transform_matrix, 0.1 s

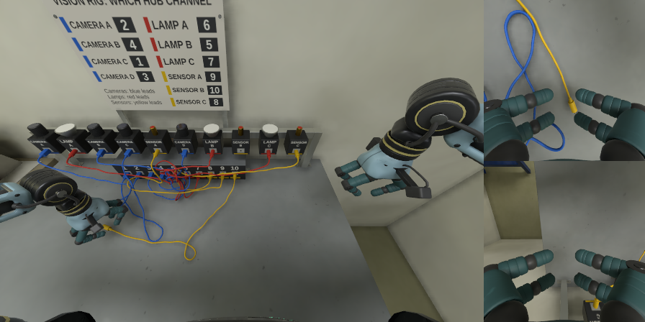R 353 -288 235, 0 1 -100, 0 100 1, 25, tips 19 -21 109, 19 21 109, -19 21 109, -19 -20 109. L 331 418 59, 0 0 -100, -78 62 0, 25, tips 19 21 109, 19 -21 109, -19 -21 109, -19 21 109. Base. Head 0 47. Camera 132 0 575, 68 0 -73, 0 -100 0
right matrix: -1.000 0.001 -0.002 0.353 0.001 1.000 0.006 -0.288 0.002 0.006 -1.000 0.235; gripper: 0.025; thumb: 0.019 -0.021 0.109; index: 0.019 0.021 0.109; middle: -0.019 0.021 0.109; ring: -0.019 -0.020 0.109
left matrix: -0.621 -0.783 -0.005 0.331 -0.783 0.621 -0.001 0.418 0.004 0.003 -1.000 0.059; gripper: 0.025; thumb: 0.019 0.021 0.109; index: 0.019 -0.021 0.109; middle: -0.019 -0.021 0.109; ring: -0.019 0.021 0.109
base: 0.000 0.000 0.000
head: 0.000 0.815

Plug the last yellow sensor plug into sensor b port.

right matrix: -1.000 0.001 -0.002 0.353 0.001 1.000 0.005 -0.288 0.002 0.005 -1.000 0.235; ring: -0.019 -0.021 0.109
left matrix: -0.518 -0.855 -0.006 0.335 -0.855 0.518 -0.002 0.437 0.005 0.004 -1.000 0.028; gripper: 0.026
